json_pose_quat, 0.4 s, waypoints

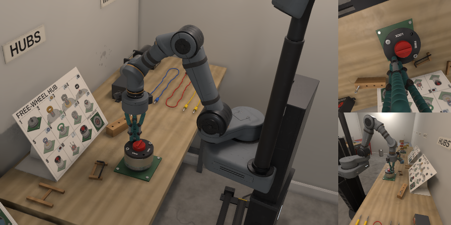R 444 174 111, 0 0 -100, -59 81 0, 12. Base. Camera -206 1168 1013, 38 -75 -55, -87 -49 7
{"arm": {"position": [0.444, 0.174, 0.111], "rotation": [0.001, 0.309, -0.951, 0.002], "gripper": 0.012}, "base": [0.000, 0.000, 0.000]}

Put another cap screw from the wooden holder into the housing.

{"arm": {"position": [0.445, 0.175, 0.111], "rotation": [0.001, 0.302, -0.953, 0.002], "gripper": 0.022}}
